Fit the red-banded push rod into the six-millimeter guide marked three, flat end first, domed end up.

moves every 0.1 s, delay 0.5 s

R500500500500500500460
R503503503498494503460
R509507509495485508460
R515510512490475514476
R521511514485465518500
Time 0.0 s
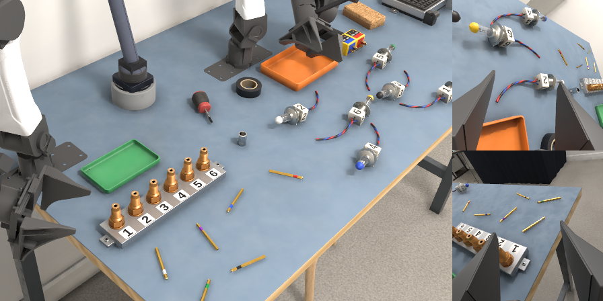C541 R454678413596528491487512402075 L576680544515538409433436462075

R524511513482460520500
R524510512481459521500
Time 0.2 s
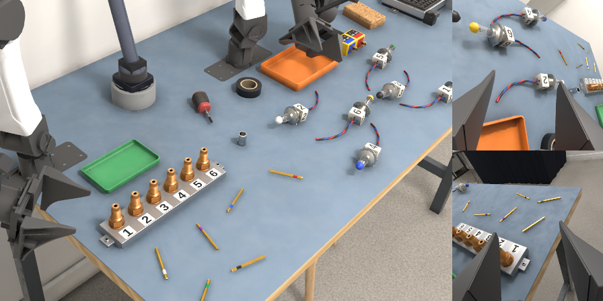C541 R454678413596528491487512402051 L576680544515538409433436462075

R525511511480459520500
R525513511479459519500
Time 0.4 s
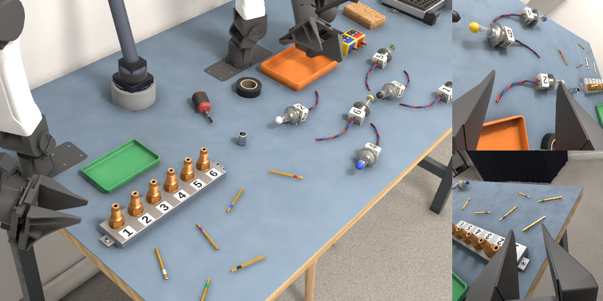C541 R455678413595530495491510401027 L576680544515538409433436462075

R526517511478459517500
R526521510478458516500
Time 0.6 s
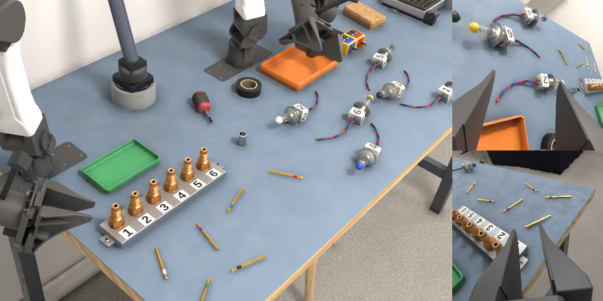C541 R459679414592537507507501400027 L576680544515538409433436462075

R526522509477459515500
R527522507476459514500
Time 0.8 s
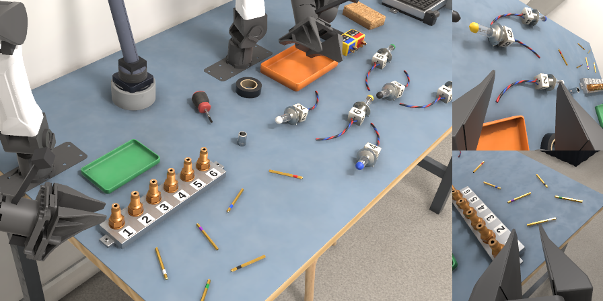C541 R464680415586547520526492404027 L576680544515538409433436462075

R529521507475459512500
R530521507475458511500
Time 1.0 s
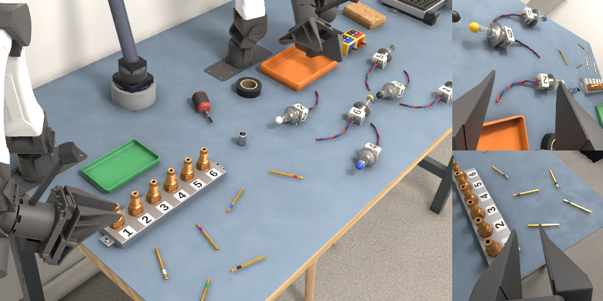C541 R469680416578556529545484412027 L576680544515538409433436462075

R532521508475458511500
R533521509474458510500
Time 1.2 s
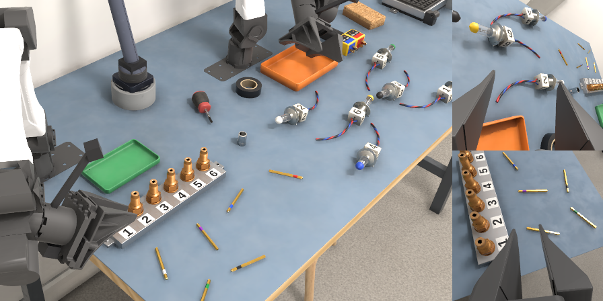C541 R474682417568564537562477425027 L576680544515538409433436462075

R535520512474459509500
R538518514473459508500
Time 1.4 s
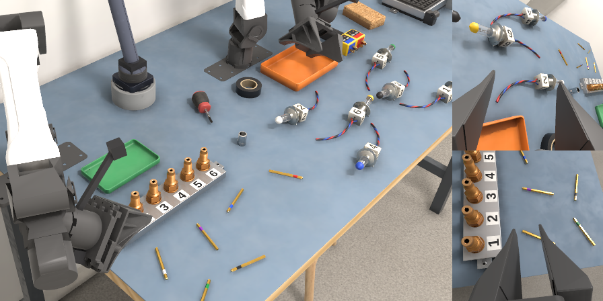C541 R479684418557572540576473441027 L576680544515538409433436462075

R545517515471460505500
R553517514469461502500
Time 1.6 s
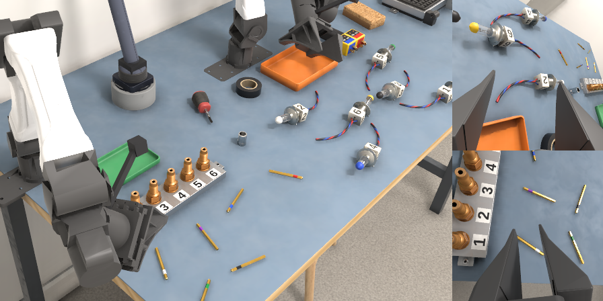C541 R485686419546579541587469461027 L576680544515538409433436462075

R558515519468461499500
R560511525467462497500
